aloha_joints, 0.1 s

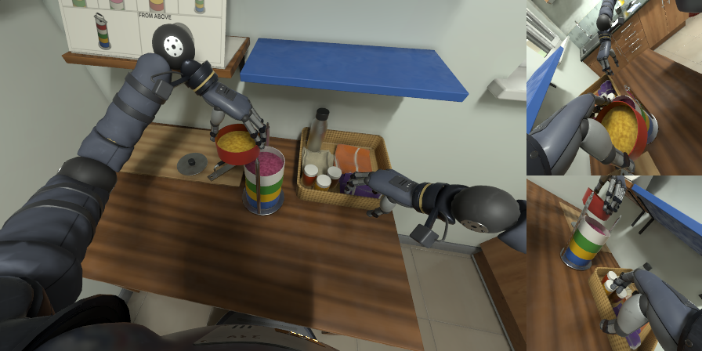R joints 60 80 -76 135 57 -33 24, 427 -196 148, 18 17 -97, 72 65 24, 59, tips 15 10 125, 24 84 126, 7 84 126, -10 40 66, -21 39 60. L joints 60 33 -36 98 93 -99 -38, 495 129 246, -2 0 -100, 6 100 -1, 96, tips 16 14 122, 21 -110 122, 4 -107 126, -12 -104 122, -28 -98 106. Torso joints 692. Base. Head 8 52. Camera 125 11 596, 61 9 -79, 14 -99 0
[1.044, 0.580, -0.622, 1.704, 1.624, -1.735, -0.657, 1.00, 0.016, 0.014, 0.122, 0.021, -0.110, 0.122, 0.004, -0.107, 0.126, -0.012, -0.104, 0.122, -0.028, -0.098, 0.106, 1.042, 1.405, -1.331, 2.359, 0.991, -0.579, 0.416, 0.62, 0.015, 0.010, 0.125, 0.024, 0.084, 0.126, 0.007, 0.084, 0.126, -0.010, 0.040, 0.066, -0.021, 0.039, 0.060, 0.692, 0.000, 0.000, 0.000, 0.140, 0.908]

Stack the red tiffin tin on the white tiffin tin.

[1.050, 0.547, -0.641, 1.712, 1.604, -1.720, -0.626, 0.96, 0.011, -0.014, 0.124, 0.017, -0.081, 0.129, 0.006, -0.084, 0.127, -0.008, -0.096, 0.123, -0.027, -0.099, 0.104, 1.042, 1.406, -1.331, 2.360, 0.991, -0.578, 0.416, 0.62, 0.015, 0.010, 0.125, 0.024, 0.084, 0.126, 0.007, 0.084, 0.126, -0.010, 0.040, 0.067, -0.021, 0.040, 0.059, 0.692, 0.000, 0.000, 0.000, 0.142, 0.908]
